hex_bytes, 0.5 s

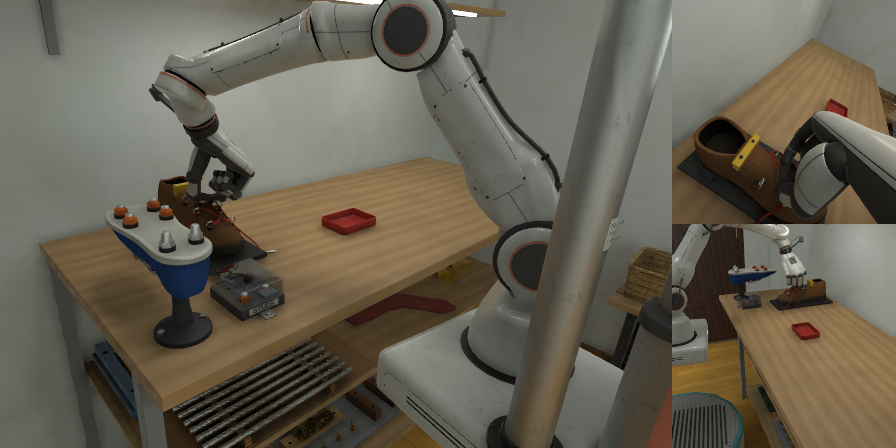R -268 351 951, -30 95 0, 65 21 73, 0, tips 24 56 153, 27 76 156, 10 63 90, -14 59 80, -31 60 72. Base. Camera 445, 2 37 93, 100 -4 0

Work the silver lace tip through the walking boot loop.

82780376779F8D57E4FF98008008008008008008008008007FD8127F7800800800800800800
